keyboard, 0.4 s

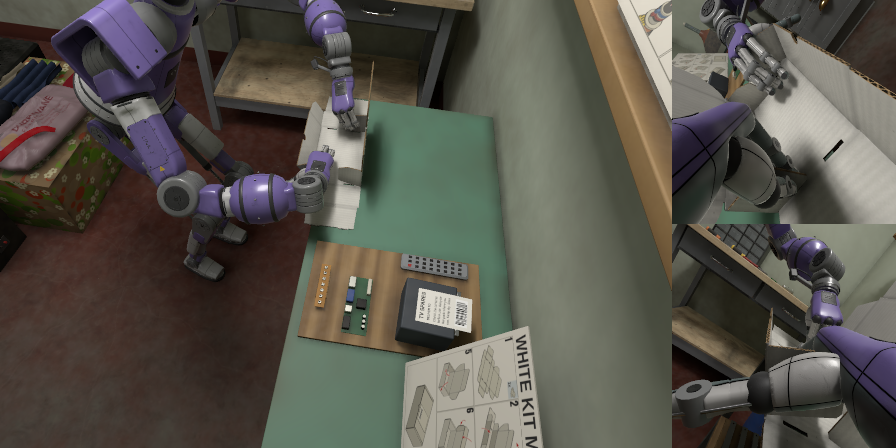R -2 908 821, 9 89 45, 17 -46 87, 96, tips 99 -21 79, 21 106 124, 4 106 125, -13 107 122. L 86 887 998, 39 92 -6, 14 1 99, 0, tips 13 -38 124, 22 -50 126, 3 -49 124, -12 -49 121. Base. Camera 1674, 4 81 58, 100 -5 0

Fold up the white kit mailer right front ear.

R> d13 f11 s1 thumb 11 8 -17
